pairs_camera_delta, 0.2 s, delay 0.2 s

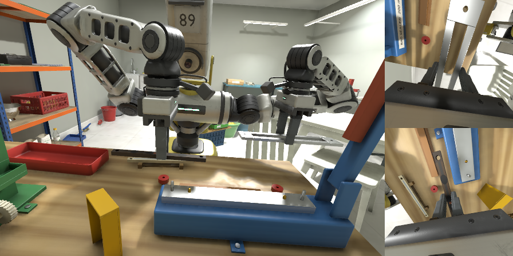R -63 49 387, -5 95 32, -4 31 -95, 13. L 261 23 519, -7 95 32, 2 -32 95, 49. Base. Camera 295, 7 -95 -32

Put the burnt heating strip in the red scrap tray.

R: position x=-93 y=-17 z=+33 rotation rx=+0.2 ry=+0.9 rz=+0.6 grip=-4 | L: position x=+0 y=-1 z=+0 rotation rx=+0.0 ry=+0.0 rz=-0.1 grip=-10 | base forward=+0 left=+0 turn_left=+0.0
